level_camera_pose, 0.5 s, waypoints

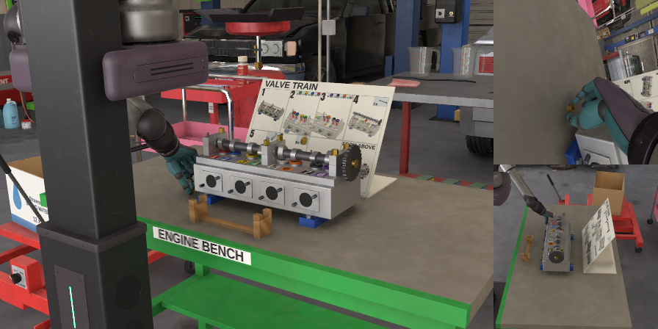R -167 483 1514, 39 92 -3, 8 0 100, 14, tips 15 26 125, 15 67 125, 6 44 74, -10 40 66, -22 39 60. Base. Camera 499, -1 27 96, 100 3 0
R458621628539592497508500600014t500500500i500500500m500500500r500500500l500500500 B500500500

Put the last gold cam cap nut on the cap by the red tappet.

R458621628539592497508500600000t500510500i501490501r500501500l501500500
